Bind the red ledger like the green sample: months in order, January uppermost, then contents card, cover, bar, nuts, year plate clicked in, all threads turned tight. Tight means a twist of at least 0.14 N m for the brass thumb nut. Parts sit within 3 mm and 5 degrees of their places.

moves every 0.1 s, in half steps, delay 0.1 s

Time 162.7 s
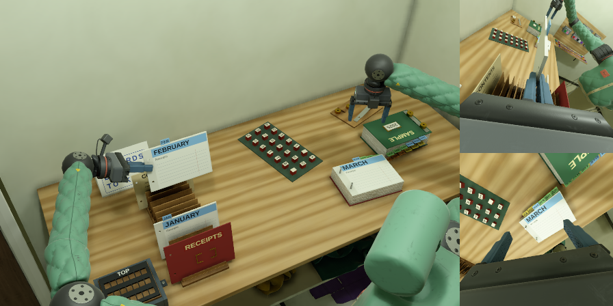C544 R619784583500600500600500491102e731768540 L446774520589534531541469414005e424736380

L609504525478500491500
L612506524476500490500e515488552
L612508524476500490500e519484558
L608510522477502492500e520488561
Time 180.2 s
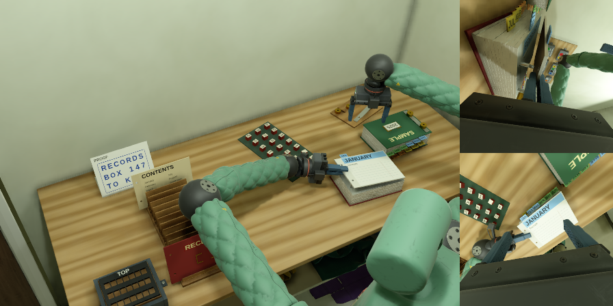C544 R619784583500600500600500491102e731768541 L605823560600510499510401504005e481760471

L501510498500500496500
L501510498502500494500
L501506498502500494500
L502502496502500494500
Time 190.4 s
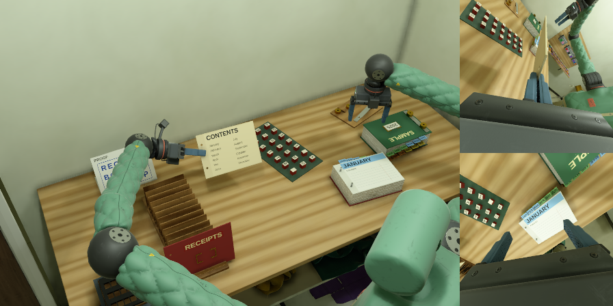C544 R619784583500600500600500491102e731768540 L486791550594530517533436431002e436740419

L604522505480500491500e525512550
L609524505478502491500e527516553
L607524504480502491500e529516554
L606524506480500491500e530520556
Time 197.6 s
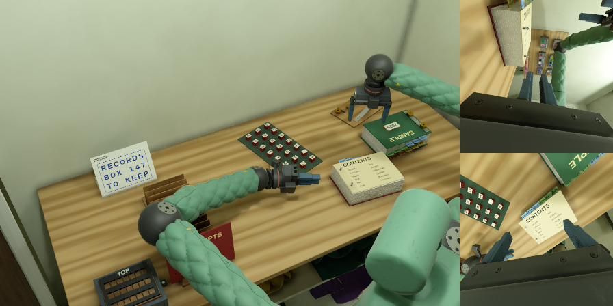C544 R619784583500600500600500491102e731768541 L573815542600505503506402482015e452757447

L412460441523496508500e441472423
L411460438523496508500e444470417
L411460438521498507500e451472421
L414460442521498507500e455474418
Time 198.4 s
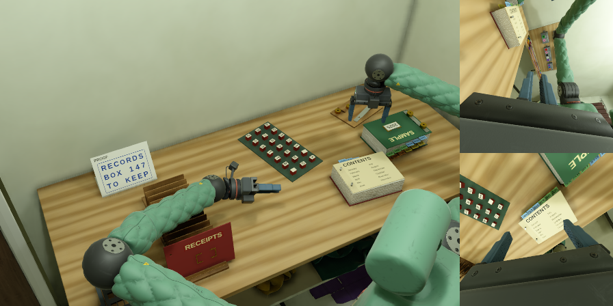C544 R619784583500600500600500491102e731768540 L536800518598514512518414452015e429744406

L412464441522498505500e471490409
L411464438521496507500e475492407
L410466440523496508500e477496406
L412468441523498508500e481500407
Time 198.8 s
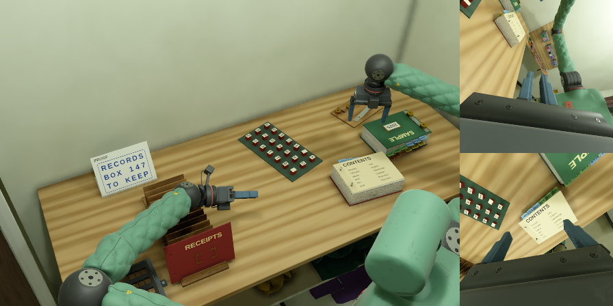C544 R619784583500600500600500491102e731768540 L517793506597516518523424440015e423741383

L413472439523498508500e485504409
L410470440523496508500e488504406
L408472439523496508500e491510409
L409478437521496507500e494516413
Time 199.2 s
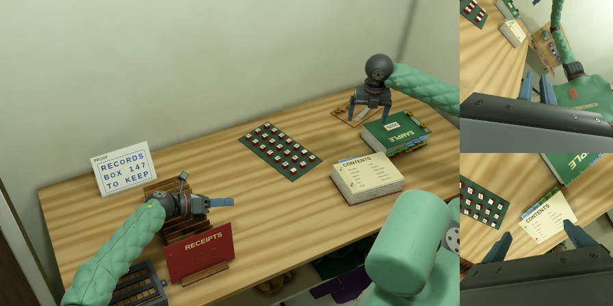C544 R619784583500600500600500491102e731768540 L498787493596518523529436429015e421741361

L409480437521496507500e497520416
L409484437523498508500e499522421
L407490439525496508500e501524420
L407496439524496506500e503530427
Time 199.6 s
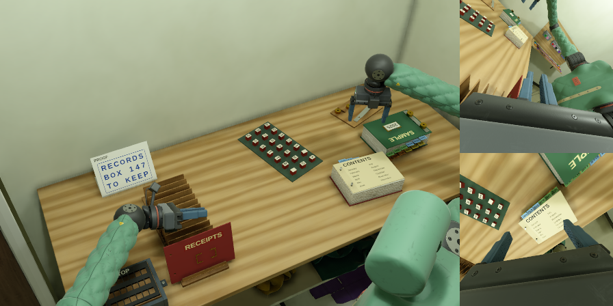C544 R619784583500600500600500491102e731768540 L478784481594519529535451420015e421745341

L407506437524496506500e504534434
L409516437523498508500e505536437
L412532441521496507500e505538448
L421546445519496506500e504538460
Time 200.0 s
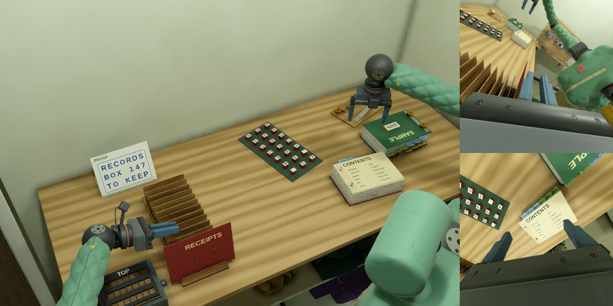C544 R619784583500600500600500491102e731768540 L459788468592518535539466414015e422753325

L429566452517498505500e502540470
L445580461515498506500e499538487
L460594472511498505500e496540500
L476592481e493530517
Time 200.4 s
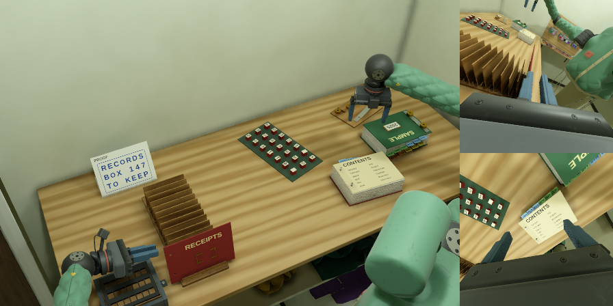C544 R619784583500600500600500491102e731768540 L446805460591517539542477412015e423761319

L488576488504500502500
L494552493
L497524497
L501506498
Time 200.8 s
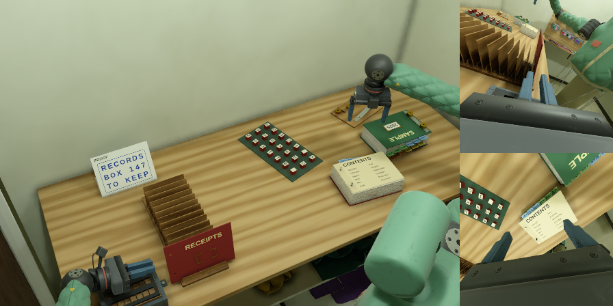C544 R619784583500600500600500491102e731768540 L444817458591517539542479412015e422765321

hold
hold
hold
hold
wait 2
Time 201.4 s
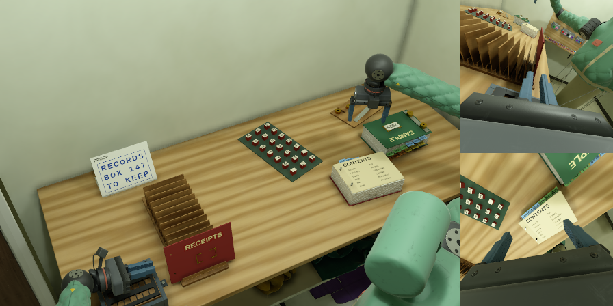C544 R619784583500600500600500491102e731768540 L444817459590517539542479412015e422765321

L501498498
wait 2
L519502506
L539506516
L550506521e493500527
L549506519e493500527
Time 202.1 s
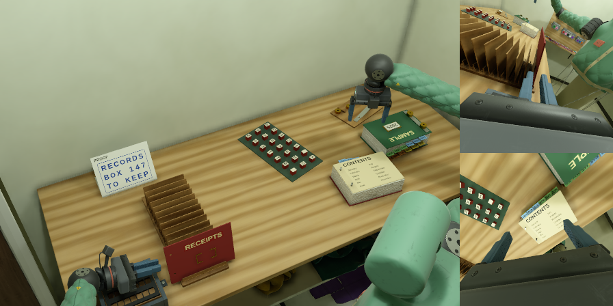C544 R619784583500600500600500491102e731768540 L451819462591517539542479412015e421765323

L538504514e494500524
L525504508
L514502504
L508496501
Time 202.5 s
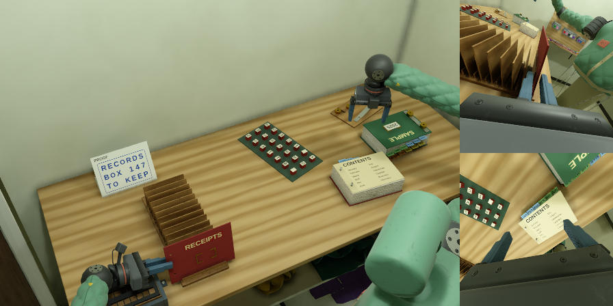C544 R619784583500600500600500491102e731768540 L457820464590517539542479412015e421765325

hold
hold
L499498497500500500485
hold
hold
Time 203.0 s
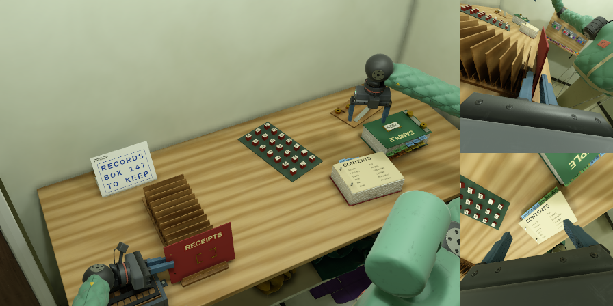C544 R619784583500600500600500491102e731768540 L457820465590517539542479412015e421765325

hold
hold
hold
L500476500
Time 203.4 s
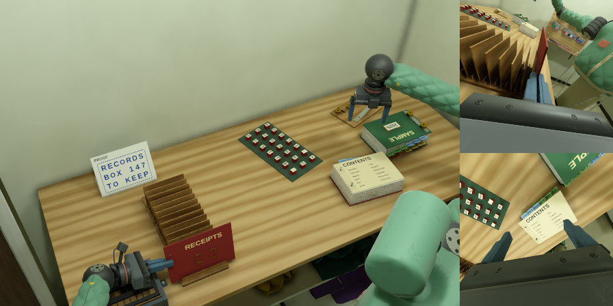C544 R619784583500600500600500491102e731768540 L457820464591517539542479412002e421765325

L498448504
L494418508e501474503
L493398512e501468509
L494386515e501462513
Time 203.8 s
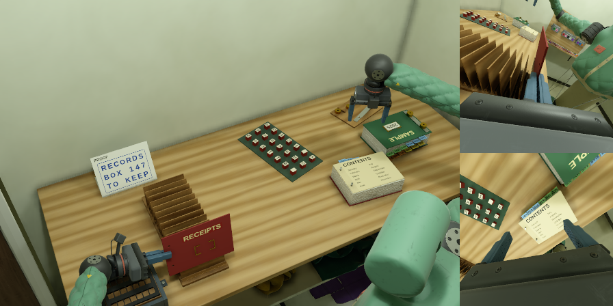C544 R619784583500600500600500491102e731768540 L456805467590518539542479412002e421760324

L493384517e501464513
L491386516501500498500e501468513
L493390517e500466520
L504412517499500497500e499468528
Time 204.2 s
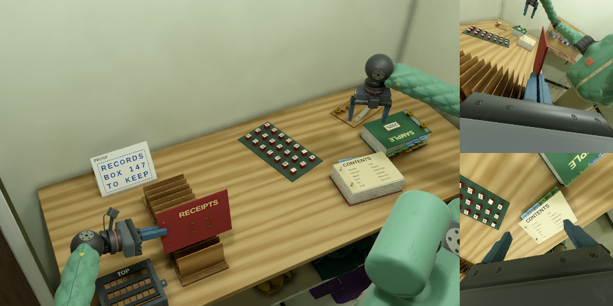C544 R619784583500600500600500491102e731768540 L454782471591518539542479412002e422752325

L519442521495500496500
L544478530490500493500
L566508539485500494500e491486557
L583524546482502492500e490486570
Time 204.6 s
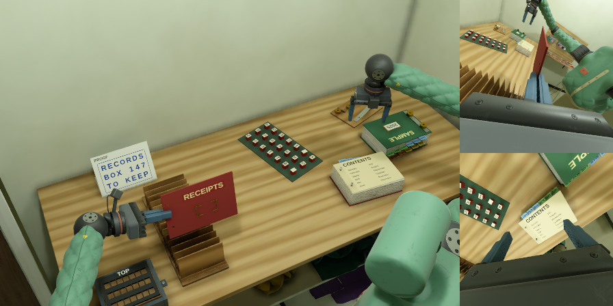C544 R619784583500600500600500491102e731768540 L463776477591517537541471413002e421748332

L590526549478502491500e490486579
L592528550478500491500e492490581
L595528551478500491500e493492588
L594528551478500491500e496492592
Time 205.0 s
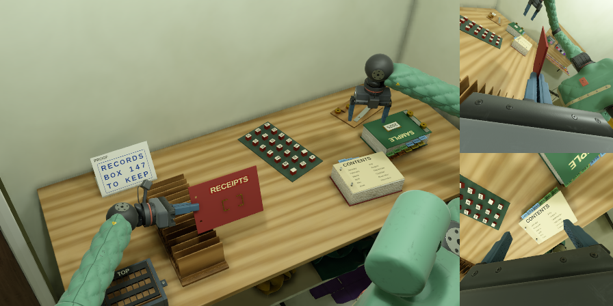C544 R619784583500600500600500491102e731768540 L482782489592517534538455419002e420745347

L595530551478502491500e499492600
L591526552477502492500
L594526551477502492500
L594526551478500491500e508500603
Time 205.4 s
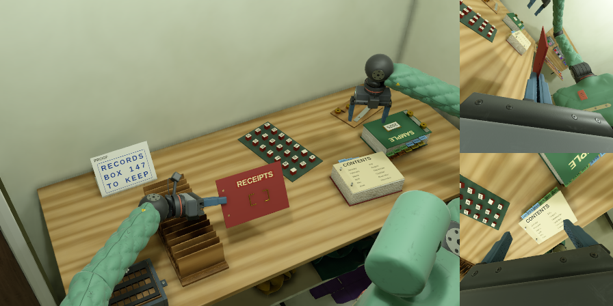C544 R619784583500600500600500491102e731768540 L502789500594518529534439428002e421743366

L592528550478500491500e511506607
L594528551478500491500e516508611
L594528551478500491500e520512611
L595528551478500491500e526514613
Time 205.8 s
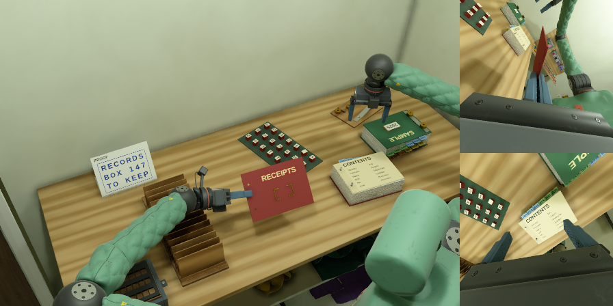C544 R619784583500600500600500491102e731768540 L522796512595516526529426439002e424743388

L593526553478502491500
L593526553478502491500
L593528553478500491500e536526609
L594526551478500491500e542524607
